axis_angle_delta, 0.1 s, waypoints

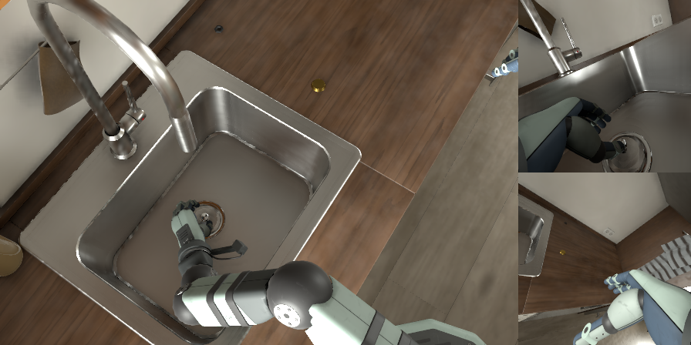R 489 60 1214, 0 0 -100, 100 0 0, 81, tips 13 -10 103, 18 89 104, 3 90 105, -11 90 102. L 540 544 806, 47 -28 -84, -82 -49 -29, 34, tips 13 -14 104, 18 -61 105, 3 -61 105, -10 -59 102. Camera 212 474 1815, 37 -7 -93, -19 -98 -1

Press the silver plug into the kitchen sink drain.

right position: -0.1 0.0 0.0; rotation: 0.71 -0.70 -0.08 0.1
left position: -2.4 0.2 7.2; rotation: -0.04 0.10 0.99 0.7; gripper: 3.4; thumb: 0.0 -0.2 0.0; index: -0.1 0.0 0.0; middle: 0.0 -0.1 0.0; ring: 0.0 -0.3 0.0
